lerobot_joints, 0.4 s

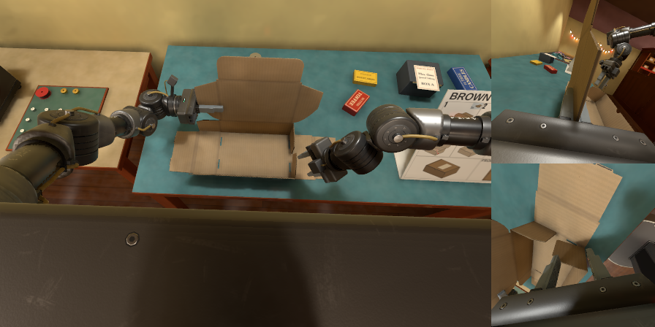R joints 59 43 -97 122 -50 -41 24, 398 -173 95, 26 29 -92, -76 -52 -38, 49. L joints 50 22 -103 40 36 70 -93, 567 100 136, -1 -100 0, -99 1 14, 2. Torso joints 874. Base. Camera 109 2 746, 40 1 -92, 3 -100 0
{"right_j1.pos": 59.5, "right_j2.pos": 43.3, "right_j3.pos": -97.3, "right_j4.pos": 122.1, "right_j5.pos": -49.7, "right_j6.pos": -41.4, "right_j7.pos": 24.1, "right_grip.pos": 45, "left_j1.pos": 49.7, "left_j2.pos": 21.9, "left_j3.pos": -103.1, "left_j4.pos": 39.6, "left_j5.pos": 36.1, "left_j6.pos": 69.9, "left_j7.pos": -92.9, "left_grip.pos": 2, "t1.pos": 874.1, "forward.pos": 0.0, "left.pos": 0.0, "turn_left.pos": 0.0}

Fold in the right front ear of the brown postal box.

{"right_j1.pos": 71.6, "right_j2.pos": 25.2, "right_j3.pos": -109.8, "right_j4.pos": 122.8, "right_j5.pos": -72.0, "right_j6.pos": -51.1, "right_j7.pos": 27.6, "right_grip.pos": 42, "left_j1.pos": 49.7, "left_j2.pos": 21.9, "left_j3.pos": -103.0, "left_j4.pos": 39.6, "left_j5.pos": 36.1, "left_j6.pos": 70.0, "left_j7.pos": -92.9, "left_grip.pos": 0, "t1.pos": 874.0, "forward.pos": 0.0, "left.pos": 0.0, "turn_left.pos": 0.0}
